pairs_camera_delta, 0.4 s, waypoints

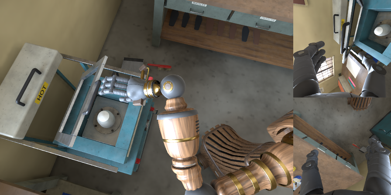R 836 -395 844, -1 32 95, -87 46 -17, 126, tips 0 -75 145, 23 74 147, 0 74 147, -23 74 147. L -119 -16 675, -85 7 52, 50 41 76, 90, tips 0 54 145, 23 -53 147, 0 -53 147, -23 -53 147. Camera 1962, 1 -32 -95

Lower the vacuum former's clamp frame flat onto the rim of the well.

R: position x=-1 y=+0 z=+0 | L: position x=-53 y=+7 z=+32 rotation rx=-0.8 ry=-0.4 rz=-2.0 grip=-23 thumb thumb_x=+0 thumb_y=-9 thumb_z=+0 index index_x=+0 index_y=+17 index_z=+0 middle middle_x=+0 middle_y=+17 middle_z=+0 ring ring_x=+0 ring_y=+17 ring_z=+0
